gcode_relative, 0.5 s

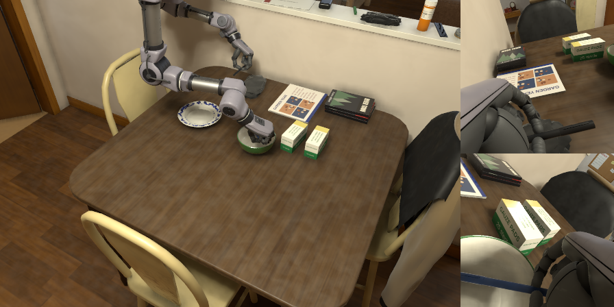R 420 -239 820, 4 4 -100, 95 31 5, 0, tips 16 34 108, 21 53 110, 5 45 62, -12 43 55, -28 40 50. L 207 183 858, 0 -40 -92, -100 1 0, 0, tips 17 -34 107, 21 -52 110, 5 -45 62, -12 -43 56, -28 -40 51. Base. Camera 659 -1321 1752, -24 71 -67, 95 32 0

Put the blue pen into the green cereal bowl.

T1 G91 G1 X0.0 Y0.0 Z-11.2 A0.0 B0.0 C0.0 S0.5
T1 M100 (thumb) -0.2 -1.1 0.5
T1 M100 (index) 0.5 1.5 1.0
T2 G91 G1 X0.0 Y0.0 Z0.0 A0.0 B0.0 C0.0 S0.2
